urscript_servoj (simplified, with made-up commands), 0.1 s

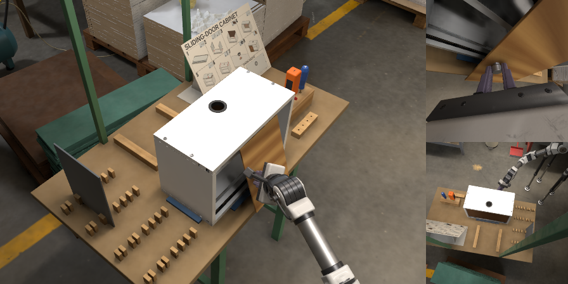R joints 60 46 -68 96 -143 62 -54, 903 -103 138, 74 12 -66, 65 -33 68, 21. Torso joints 667. Base. Camera 157 160 1114, 68 -11 -72, -16 -99 1
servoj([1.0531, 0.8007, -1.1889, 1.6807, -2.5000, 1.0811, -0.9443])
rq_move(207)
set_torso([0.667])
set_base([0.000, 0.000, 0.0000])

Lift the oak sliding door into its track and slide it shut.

servoj([0.9987, 0.8117, -1.1750, 1.6553, -2.5308, 1.0789, -0.8911])
rq_move(255)
